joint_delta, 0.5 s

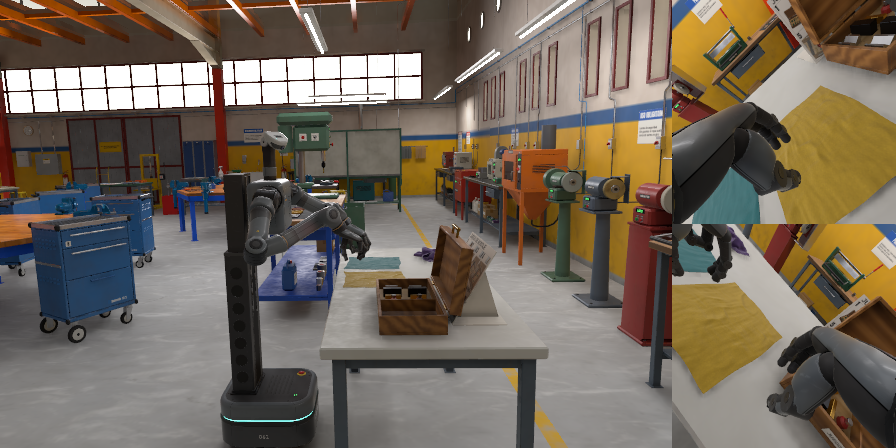R joints -8 53 -7 144 39 -76 26, 445 -237 961, 1 0 -100, 95 32 1, 42, tips 17 17 123, 26 76 124, 6 76 124, -13 40 67. L joints 47 45 -71 131 20 -88 83, 468 8 938, 3 0 -100, -99 13 -3, 42, tips 17 -18 124, 26 -76 125, 6 -76 125, -13 -40 66. Torso joints 672. Base. Camera 505 -2377 1429, -6 99 -15, 100 6 -3

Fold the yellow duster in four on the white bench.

R530350245456144445684501t500501500i500500500m500500500r500500500 L378645485577412564532499t500500500i500500500m500500500r500500500 B500500500
